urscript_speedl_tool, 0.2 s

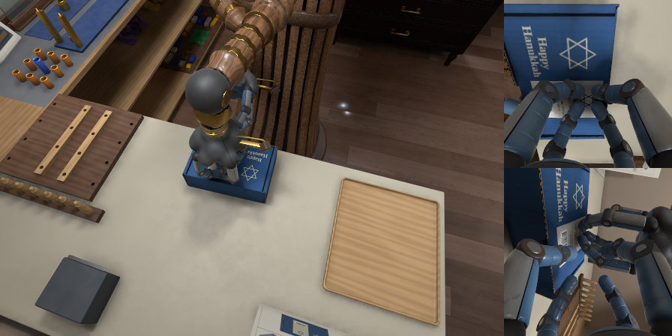R -88 624 463, -27 34 -90, -69 -72 -6, 55, tips 0 -36 178, 39 0 179, 0 39 179, -39 0 179. L -86 662 360, 0 100 -2, 51 -1 -86, 23, tips 0 21 178, 20 1 178, 0 -22 178, -21 0 178. Base. Camera 1555, -1 88 48, 100 2 0

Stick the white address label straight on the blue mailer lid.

speedl(in_tool([0.000, 0.000, 0.000, 0.00, 0.00, 0.00]), a=5) # right
rq_move(181) # right
set_thumb([0.000, 0.000, 0.000]) # right
set_index([0.000, 0.000, 0.000]) # right
set_middle([0.000, 0.000, 0.000]) # right
set_ring([0.000, 0.000, 0.000]) # right
speedl(in_tool([0.000, 0.000, 0.000, 0.00, 0.00, 0.00]), a=5) # left
rq_move(205) # left
set_thumb([0.000, 0.006, 0.000]) # left
set_index([0.006, 0.000, 0.002]) # left
set_middle([0.000, -0.006, 0.003]) # left
set_ring([-0.003, -0.003, 0.005]) # left
set_base([0.000, 0.000, 0.00])
